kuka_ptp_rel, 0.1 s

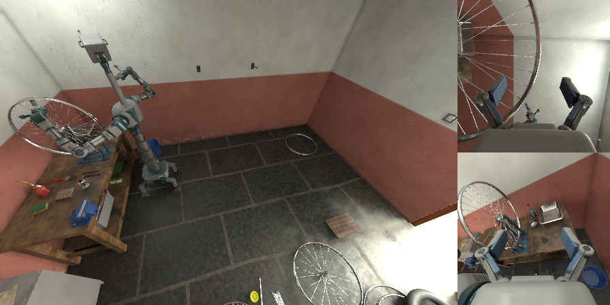R joints 112 128 -32 129 -51 83 33, 156 -439 1448, 93 14 -35, 0 -93 -37, 96. L joints 72 40 -21 102 101 -59 -100, 521 130 1489, 42 -91 0, 0 0 100, 96. Torso joints 458. Base. Camera -600 1573 2141, -20 -67 -71, -97 26 3

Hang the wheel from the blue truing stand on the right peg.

R: PTP_REL {A1 -0.12, A2 0.00, A3 0.56, A4 0.15, A5 0.24, A6 0.08, A7 0.30}
L: PTP_REL {A1 -0.20, A2 0.27, A3 0.32, A4 0.19, A5 0.27, A6 -0.04, A7 -0.05}
SET_base({forward 8.9, left -2.9, turn_left 0.17})
